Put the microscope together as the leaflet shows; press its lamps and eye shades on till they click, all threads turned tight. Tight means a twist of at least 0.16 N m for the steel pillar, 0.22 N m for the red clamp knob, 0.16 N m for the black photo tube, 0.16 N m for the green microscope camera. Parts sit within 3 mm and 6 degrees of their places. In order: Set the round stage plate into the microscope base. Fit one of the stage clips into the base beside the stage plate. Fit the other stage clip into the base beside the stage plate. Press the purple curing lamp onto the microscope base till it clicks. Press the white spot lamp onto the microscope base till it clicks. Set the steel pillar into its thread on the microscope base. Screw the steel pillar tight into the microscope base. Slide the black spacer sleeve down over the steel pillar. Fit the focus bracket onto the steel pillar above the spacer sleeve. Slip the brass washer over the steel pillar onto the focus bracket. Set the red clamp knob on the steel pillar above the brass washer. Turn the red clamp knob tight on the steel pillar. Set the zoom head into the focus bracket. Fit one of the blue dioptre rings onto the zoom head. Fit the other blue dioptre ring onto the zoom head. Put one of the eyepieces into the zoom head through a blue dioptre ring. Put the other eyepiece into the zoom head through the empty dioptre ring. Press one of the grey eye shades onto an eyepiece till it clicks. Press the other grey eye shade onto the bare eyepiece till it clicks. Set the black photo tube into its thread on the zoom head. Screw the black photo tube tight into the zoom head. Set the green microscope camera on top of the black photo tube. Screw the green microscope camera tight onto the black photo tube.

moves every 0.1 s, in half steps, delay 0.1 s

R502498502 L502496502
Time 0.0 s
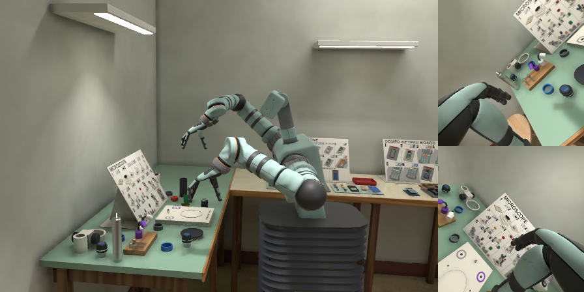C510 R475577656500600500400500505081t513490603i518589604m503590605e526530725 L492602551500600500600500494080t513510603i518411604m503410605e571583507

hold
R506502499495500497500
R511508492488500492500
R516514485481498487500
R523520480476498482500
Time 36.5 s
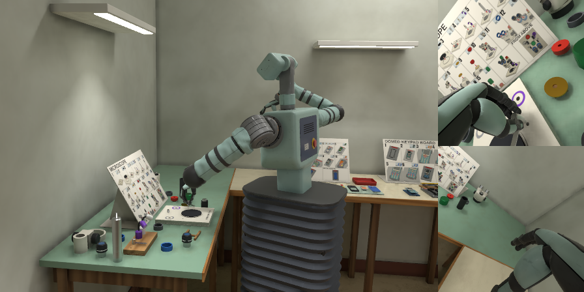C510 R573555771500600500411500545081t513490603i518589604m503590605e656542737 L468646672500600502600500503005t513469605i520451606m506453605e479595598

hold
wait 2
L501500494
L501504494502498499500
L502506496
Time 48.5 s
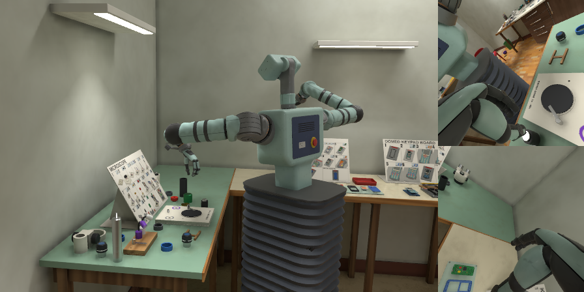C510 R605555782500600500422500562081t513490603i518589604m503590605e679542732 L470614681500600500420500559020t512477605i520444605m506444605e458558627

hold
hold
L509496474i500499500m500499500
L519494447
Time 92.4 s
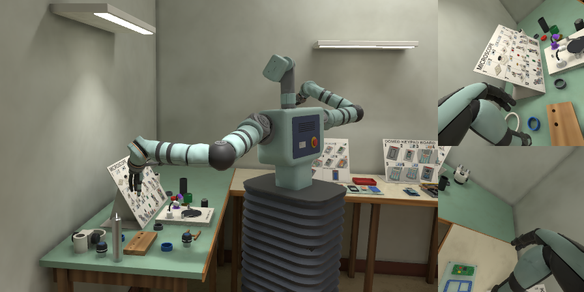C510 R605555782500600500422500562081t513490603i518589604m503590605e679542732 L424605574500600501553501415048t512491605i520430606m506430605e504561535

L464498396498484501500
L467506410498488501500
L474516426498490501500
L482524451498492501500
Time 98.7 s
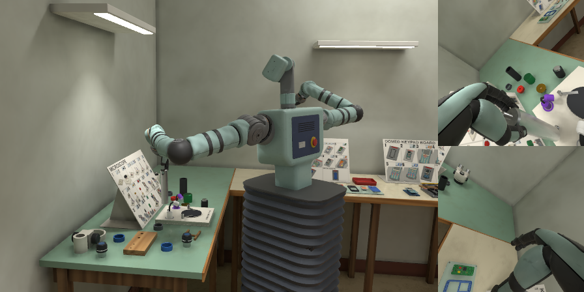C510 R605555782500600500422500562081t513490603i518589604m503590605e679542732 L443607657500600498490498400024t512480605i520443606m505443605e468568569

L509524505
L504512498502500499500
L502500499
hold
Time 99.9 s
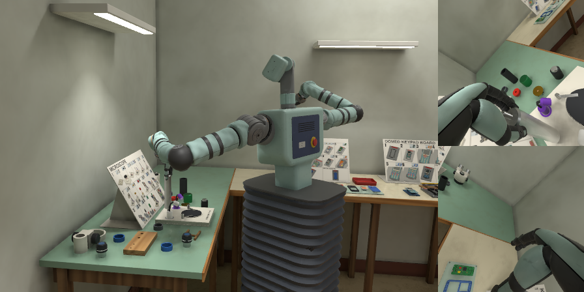C510 R605555782500600500422500562081t513490603i518589604m503590605e679542732 L445612659500600500489500401024t512480605i520443606m505443605e469571570

L504502498
L504506498
L501506497
L501506497
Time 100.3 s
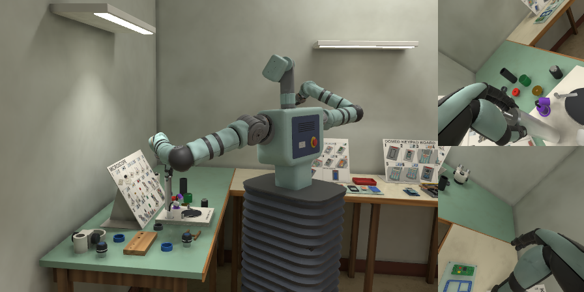C510 R605555782500600500422500562081t513490603i518589604m503590605e679542732 L445614659500600500489500401024t512480605i520443606m505443605e469572570

L504506498
L504504498
L501504497
L501506497
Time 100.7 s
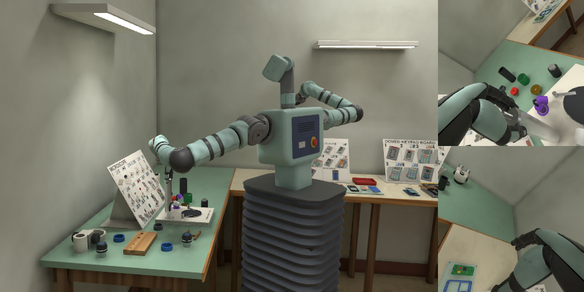C510 R605555782500600500422500562081t513490603i518589604m503590605e679542732 L445617658501600500489500401024t512480605i520443606m505443605e470574570

L502494499t502474491m499515494
hold
L501494497
hold
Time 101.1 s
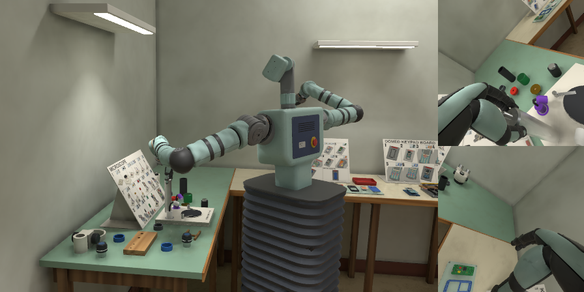C510 R605555782500600500422500562081t513490603i518589604m503590605e679542732 L445617659501600500489500401024t512479605i520443606m504443605e470574570

hold
hold
L501494497500538500500
L500494496500578500500t504465484i498520492m500518491
L501494497500590500500t504463483i498521492m500519491
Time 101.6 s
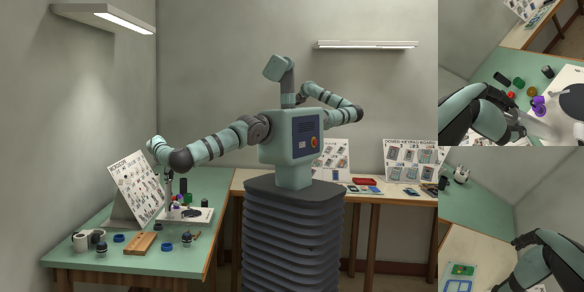C510 R605555782500600500422500562081t513490603i518589604m503590605e679542732 L445617659500600499461500408023t512479604i520443606m504443605e468575575

L501494497500592500500m500520490
L501494497500592500500t505463482
L501496497500590500500t503471489i497516495m502515494
L499496498500590500500t501490498i499505499m502505499
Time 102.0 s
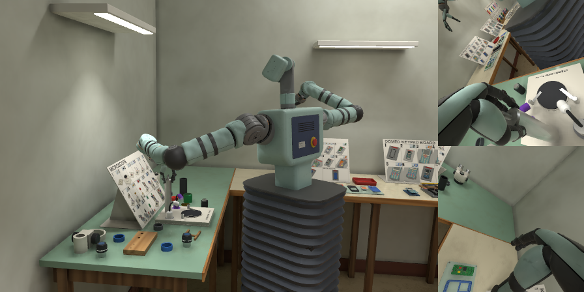C510 R605555782500600500422500562081t513490603i518589604m503590605e679542732 L445617658500600500407500462023t512479604i521444605m502443605e462574590

L500496500500584500500t499501500i500499500m501499500
L500496500498550501500t500501500i500499500m500499500
L502498499498512501500t499502500i500498500m500498500
L502498499500496500500t499502500i500498500m500498500
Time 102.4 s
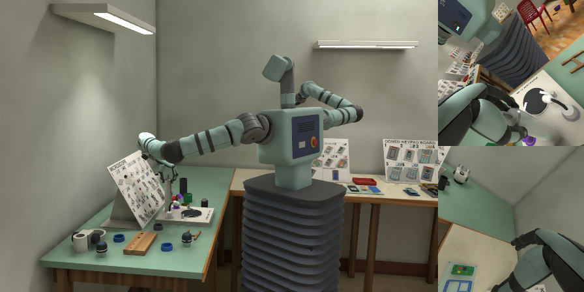C510 R605555782500600500422500562081t513490603i518589604m503590605e679542732 L445617659500600500400500492028t512482605i521441606m503441606e459572599

L501498497501486502500t499505499i499495499m500495499
L501498497498452501500t500507499i499494499m501494499
L501498497498418501500t501504500i499495500m502496500e520520438
L501498497500402500500
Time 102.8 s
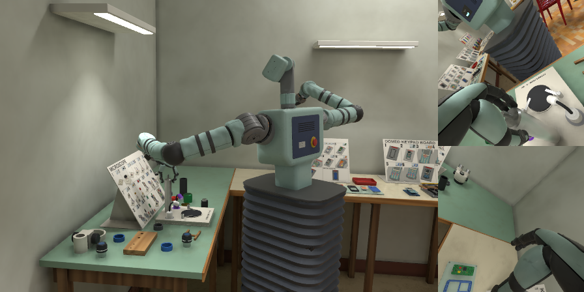C510 R605555782500600500422500562081t513490603i518589604m503590605e679542732 L445617659500600499409499458039t512487604i520436605m504436605e461574591

L501498497502400499500
L501498497503400501500t500499500m501500500
L499496498501398502500
L499496498503398501500e529488434
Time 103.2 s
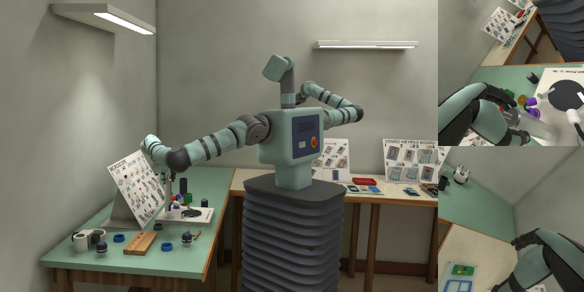C510 R605555782500600500422500562081t513490603i518589604m503590605e679542732 L445617659500600498465498407039t513487604i520434606m505435605e467574574

L501498497503400501500
L502498499503400501500e517486463
L504496500503400501500
L504496498503398501500e506518504
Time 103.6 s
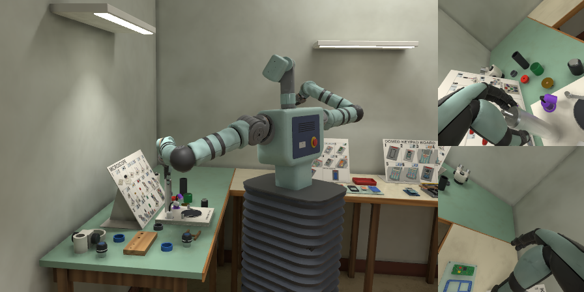C510 R605555782500600500422500562081t513490603i518589604m503590605e679542732 L445617659500600499539499408039t513487604i520434606m505435605e471572566

L502496499501398502500
L500496500501398502500
L500496500501398502500t500497500i500503500m500503500
L502496499501398502500t500495500i500506500m500505500
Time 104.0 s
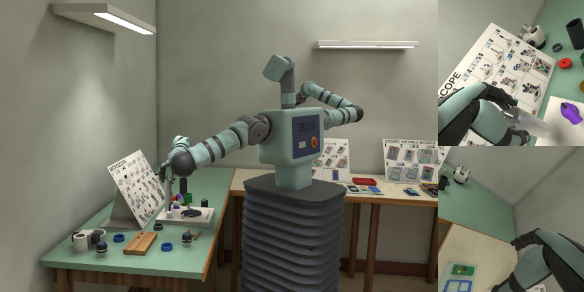C510 R605555782500600500422500562081t513490603i518589604m503590605e679542732 L445617658501600500593499462038t513486604i520435606m505436605e470580575

L502496499499406503500t500495500m500505500
L500496500497442503500t500495500i500506500m500505500
Lt500496500i500506500m500505500
Lt500501500i500506500m500505500
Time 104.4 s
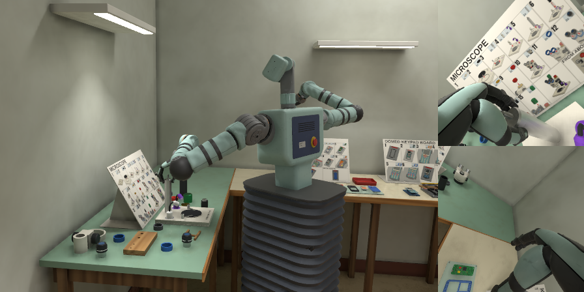C510 R605555782500600500422500562081t513490603i518589604m503590605e679542732 L445617659500600500600500506028t512482605i520442606m505441606e468585586

L501496497t501493499i499504499m500503499
Lt502478494i498511497m499510496
L502498499500506500500t504464485i497517493m499516492
L502498499502542499500t505462482i497520492m499518491
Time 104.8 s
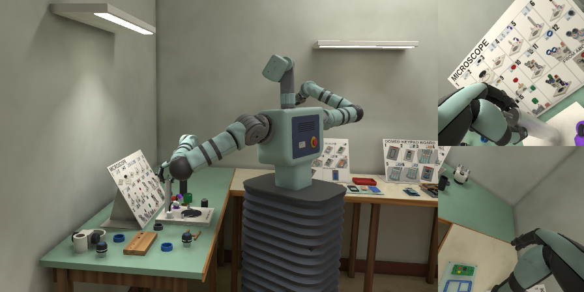C510 R605555782500600500422500562081t513490603i518589604m503590605e679542732 L445617659500600499600500504024t513480604i520443606m505443605e468585586

L502498499501582497500t505462482i498521492m500518492
L501498497502600499500
L501498497503604501500m500519491
L502498499502604499500
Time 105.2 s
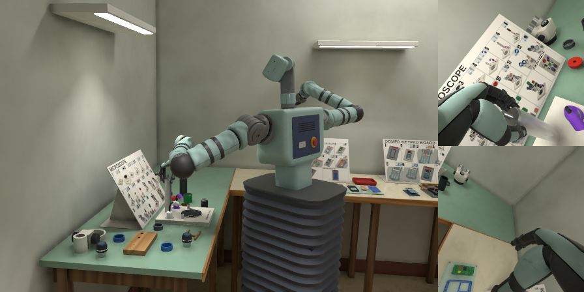C510 R605555782500600500422500562081t513490603i518589604m503590605e679542732 L445617659500600499573499431023t511479604i523444605m507443605e471577571

L504498498502602499500e505460465
L504498498502602499500
L501498497502602499500
L501498497502602499500e487510527
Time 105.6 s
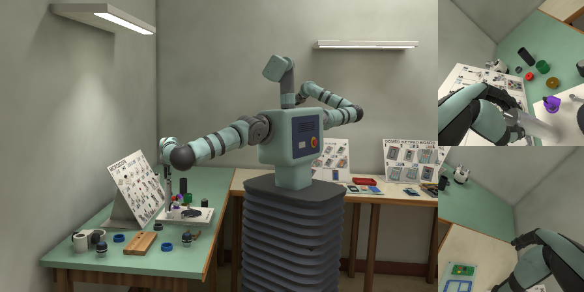C510 R605555782500600500422500562081t513490603i518589604m503590605e679542732 L445617659500600499513499401023t510479604i523444605m507442605e470570567

L501498497500602500500
L502498499500602500500t509463482
L502498499500602500500
L501498497500602500500
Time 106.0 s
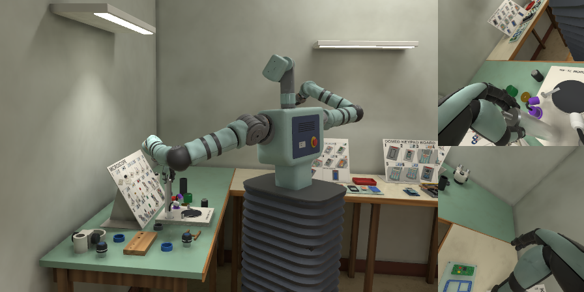C510 R605555782500600500422500562081t513490603i518589604m503590605e679542732 L445617659500600500439500421023t511479604i523444605m507443605e465573579

L503498497500602500500t507471489i496515495m498516494
L503498497498602501500t502489498i498505499m499506499
L501498497498594501500t499500500i500499500m500499500
L501498497498556501500t499501500m501498500
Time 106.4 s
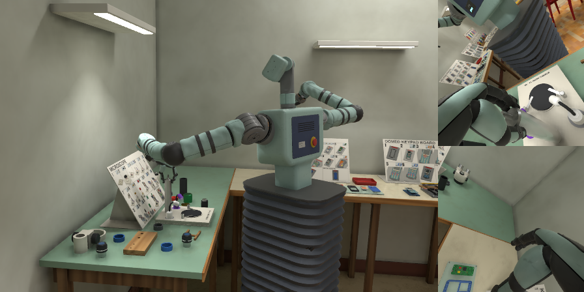C510 R605555782500600500422500562081t513490603i518589604m503590605e679542732 L445617659500600501401501485025t511481605i522443606m506442606e459572597

L501498497498514501500t499501500i501498500m501498500
L501498497498496501500t500501500i500498500m501498500
L501498497500486500500t500504500i500495500m500494500
L502498499500452500500t501507499i499493500m499492500
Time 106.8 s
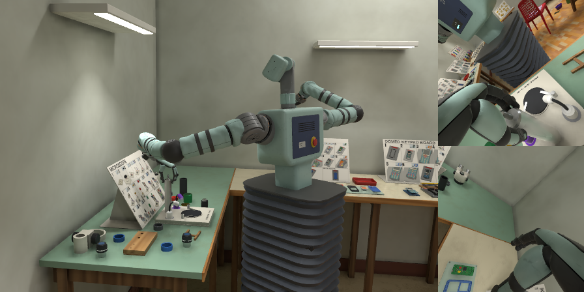C510 R605555782500600500422500562081t513490603i518589604m503590605e679542732 L445617659500600500402500482033t510484605i523439605m507437606e459571598

L502498499500418500500t502505500i498494500m499495500
L498498496500402500500t502502500i498497500m499499500e524518423
L498498496500398500500t501499500
L498496496500398500500i499500500
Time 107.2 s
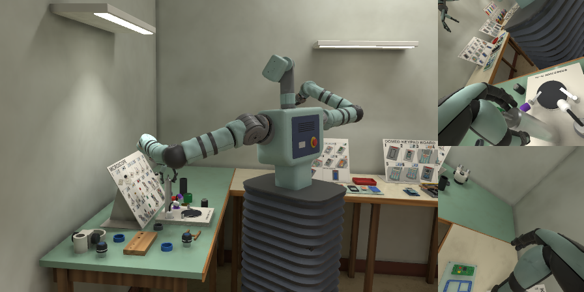C510 R605555782500600500422500562081t513490603i518589604m503590605e679542732 L445617659500600499440499420040t512488604i521435606m506434606e464574582

L499496498503398501500
L501498497503400501500
L501496497503400501500e522480450
L502496499503400501500
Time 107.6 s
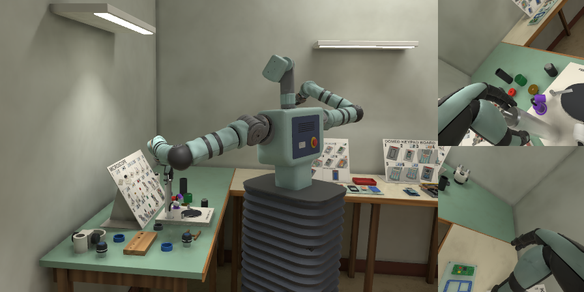C510 R605555782500600500422500562081t513490603i518589604m503590605e679542732 L445618658500600499502499400040t512487604i520435606m506435606e469570568

L502496499503400501500
L502496499502400499500e505520502
L502496499501398502500
L500496500501396502500
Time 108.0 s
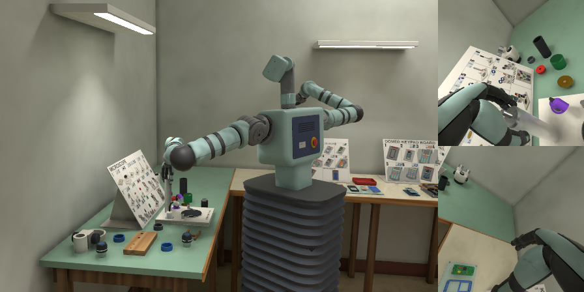C510 R605555782500600500422500562081t513490603i518589604m503590605e679542732 L445618658501600499571499430040t512487604i520435606m506435606e470573568

L500496500501398502500t500497500i500503500m500504500
L502496499499398503500t500495500i500505500m500506500
L500494500499406503500i500506500
L500494500499442503500t500496500i500506500m500506500
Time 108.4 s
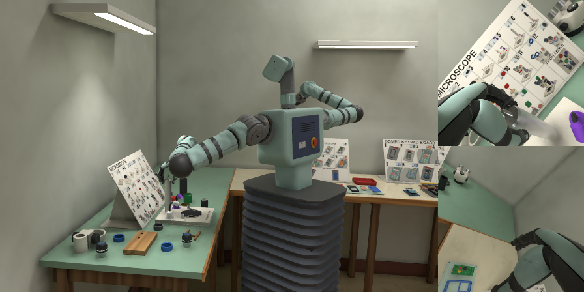C510 R605555782500600500422500562081t513490603i518589604m503590605e679542732 L445617658501600501600499497031t512483604i520439606m506440606e467582583

L500496500499480503500t500496500i500506500m500506500
Lt500496500i500506500m500506500
L501496497t501494499i499504499m499504498
L501496497500508500500t502478494i498511497m499511495
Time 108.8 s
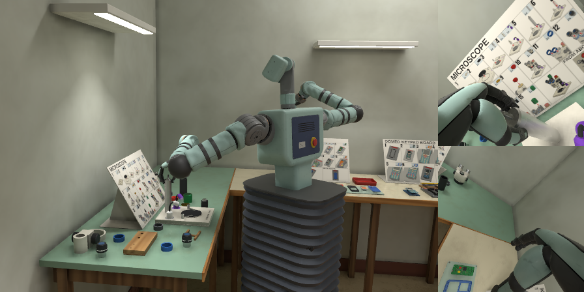C510 R605555782500600500422500562081t513490603i518589604m503590605e679542732 L445617659500600500600500506027t512482605i521443606m506443606e467583585

L504498498500542500500t504465485i497517493m499517491
L504498498500580500500t504462483i497519492m499518491
L501496497500600500500t504462483i497521492m499520491
L501496497500604500500t505463483
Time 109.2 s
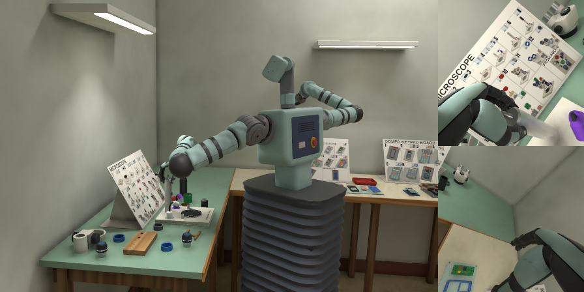C510 R605555782500600500422500562081t513490603i518589604m503590605e679542732 L445617659501600499590499456023t512479604i519443605m505443605e469578574

L501496497502604499500
L501498497502604499500i498522492
L501498497502602499500e499470487
L501496497502602499500
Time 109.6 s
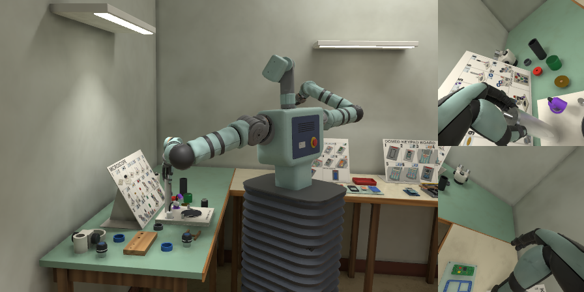C510 R605555782500600500422500562081t513490603i518589604m503590605e679542732 L445617659500600499532499405023t513479604i519443605m505443605e470568566

L501498497502602499500
L501498497502602499500
L501496497502602499500
L501496497500604500500
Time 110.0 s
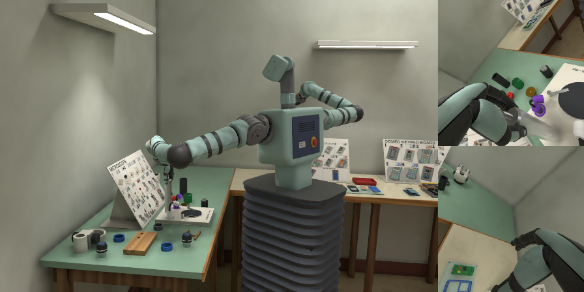C510 R605555782500600500422500562081t513490603i518589604m503590605e679542732 L445617659500600500456500410023t513479604i519443605m505443606e466571575

L502498499500602500500t503463483
L502498499500602500500t502471489i499517495m499516494
L502496499500602500500t500489498i500506499m500505499
L502496499498594501500t501500500i500499500m500499500
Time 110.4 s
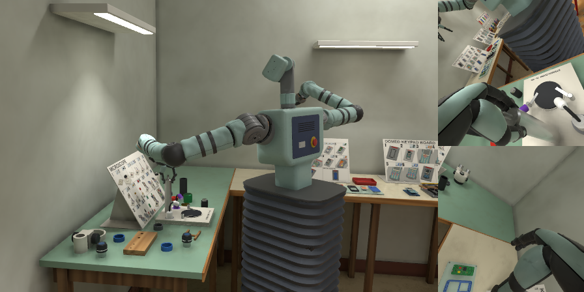C510 R605555782500600500422500562081t513490603i518589604m503590605e679542732 L445617659500600501403501477025t512481605i520443606m505443606e460572593

L502498499498554501500t501501500i499498500m501498500
Lt500501500i499498500m500498500
L501498497498496501500t499501500i499498500m500498500
L501498497498486501500t499505499i499495499m500495499
